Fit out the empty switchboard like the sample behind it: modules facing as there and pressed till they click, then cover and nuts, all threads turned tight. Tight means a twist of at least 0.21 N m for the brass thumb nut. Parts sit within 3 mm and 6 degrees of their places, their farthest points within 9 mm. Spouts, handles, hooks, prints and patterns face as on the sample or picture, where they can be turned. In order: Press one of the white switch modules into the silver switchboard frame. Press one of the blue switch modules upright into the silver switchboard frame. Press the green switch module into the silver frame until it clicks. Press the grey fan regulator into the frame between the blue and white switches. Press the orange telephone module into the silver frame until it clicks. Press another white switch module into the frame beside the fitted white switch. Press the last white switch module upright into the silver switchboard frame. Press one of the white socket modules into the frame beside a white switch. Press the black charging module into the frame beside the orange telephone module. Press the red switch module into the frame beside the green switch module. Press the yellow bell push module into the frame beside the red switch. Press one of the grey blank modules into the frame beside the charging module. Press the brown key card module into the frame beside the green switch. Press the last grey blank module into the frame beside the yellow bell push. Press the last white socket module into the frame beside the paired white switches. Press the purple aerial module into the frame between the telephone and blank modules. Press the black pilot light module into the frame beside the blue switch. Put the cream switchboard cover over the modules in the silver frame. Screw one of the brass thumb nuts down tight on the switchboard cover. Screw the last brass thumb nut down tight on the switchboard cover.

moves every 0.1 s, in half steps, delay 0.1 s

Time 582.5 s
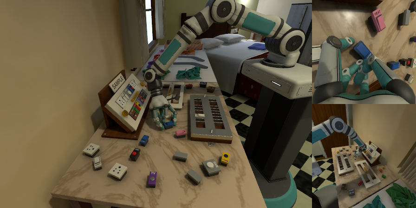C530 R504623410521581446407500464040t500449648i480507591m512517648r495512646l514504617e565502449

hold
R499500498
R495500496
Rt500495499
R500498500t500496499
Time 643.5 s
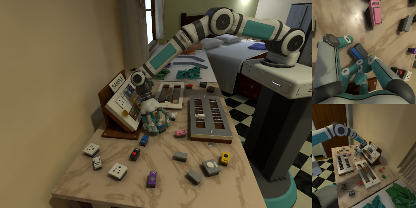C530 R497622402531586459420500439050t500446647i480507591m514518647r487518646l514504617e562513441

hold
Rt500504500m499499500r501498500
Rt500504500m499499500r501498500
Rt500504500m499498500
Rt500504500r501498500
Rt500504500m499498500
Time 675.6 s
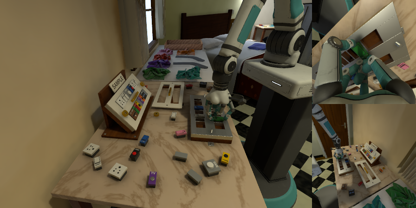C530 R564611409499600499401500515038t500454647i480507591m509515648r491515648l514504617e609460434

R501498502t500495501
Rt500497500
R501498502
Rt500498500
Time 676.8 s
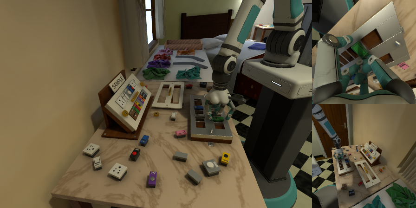C530 R564610409501600499401501515046t500443647i480507591m510515648r490515648l514504617e609460434

R523472498497500474500
R547492494497500474500t500499500
R536510495
R512520501499500496500
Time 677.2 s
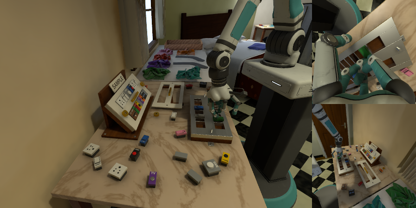C530 R570606408519598497403519515047t500441646i480507591m510515648r490515648l514504617e609460435

R499530504
R496540507501500498500m502502502r498502502
R502538507m502505503r498504503
R511534505
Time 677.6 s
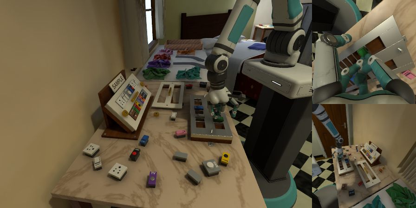C530 R568610408518598496403518515035t500441646i480507591m508504642r493505642l514504617e605462434

R514532504
R514524504
R518500503
R523478500
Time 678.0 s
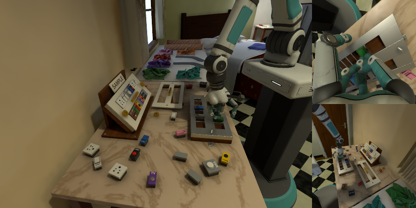C530 R568610408519598497403519515035t500441646i480507591m508504642r493504642l514504617e605462434

R516480500t500502500
hold
R501496502
hold
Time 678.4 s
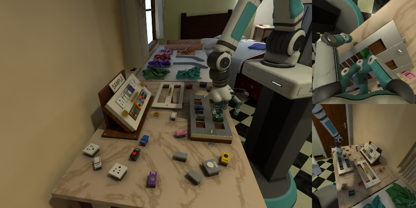C530 R570607408520598497403520515045t500442646i480507591m510514648r491514648l514504617e608460435

Rt500499500
Rt500498500
R501496502
R501488502
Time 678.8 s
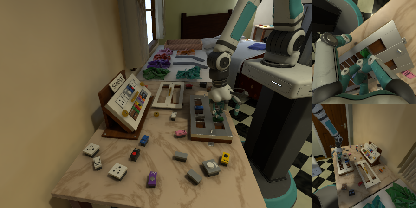C530 R570606408520598497403520515046t500441647i480507591m510515648r490514648l514504617e608460435

R493486504
R469490508
R460496510
R476500506
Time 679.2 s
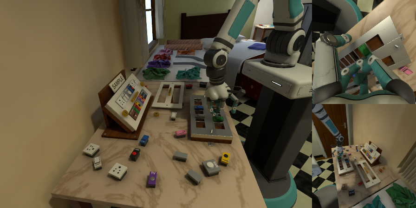C530 R566604409520598497403520515046t500441647i480507591m510515648r490514648l514504617e608460436

hold
hold
hold
R501498502
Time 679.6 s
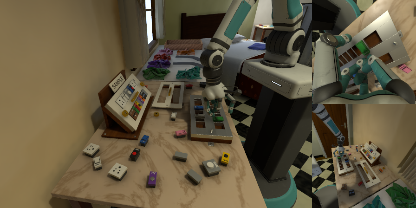C530 R564605409520598497403520515046t500441647i480507591m510515648r490514648l514504617e606461436

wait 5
R528498497
R551500495
R538506496
R513512499
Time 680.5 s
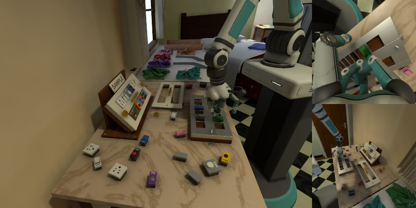C530 R569605408520598497403520515046t500441647i480507591m510515648r490514648l514504617e609459435

R501518502
R499520504
R497528503
R496540505m500504502r500504502
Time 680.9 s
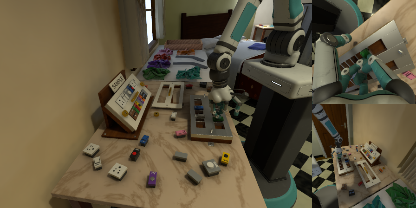C530 R570608408519598497403519515044t500441647i480507591m510512647r490511646l514504617e608460434

R505542505m500506503r500506503
R514538504
R514536504m500512507
R513528506
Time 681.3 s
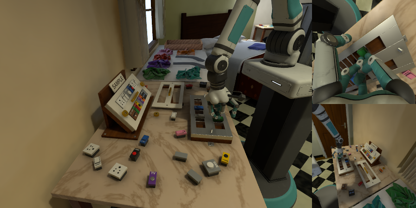C530 R568610408518598496403518515036t500441647i480507591m509503640r491501640l514504617e605462434

R519500505
R526476503
R520480503t500502500r497508505
R508490502t500503500r498503502
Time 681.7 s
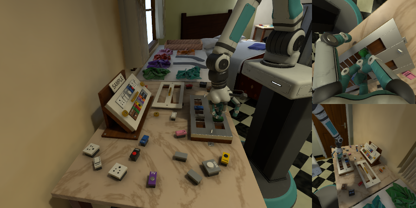C530 R570608408519598497403519515042t500440646i480507591m509511646r491511646l514504617e608460434

hold
Rt500501500
Rt500498500
R501490502
